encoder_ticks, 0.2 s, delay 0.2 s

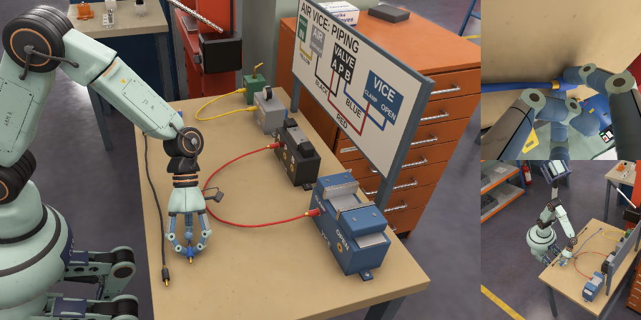R joints 14 14 115 -52 50 125, 372 -256 10, -11 -63 -77, -13 -76 64, 21, tips 0 28 102, 13 4 143, -13 4 144. Torso joints 107. Base. Camera 342 -771 711, 22 73 -64, 96 -28 1
2202,2208,3362,1457,2613,3472,21,0,28,102,13,4,143,-13,4,144,107,0,0,2048

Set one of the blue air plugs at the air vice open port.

2205,2200,3361,1461,2610,3457,6,0,28,101,-2,1,135,3,0,135,106,0,0,2048
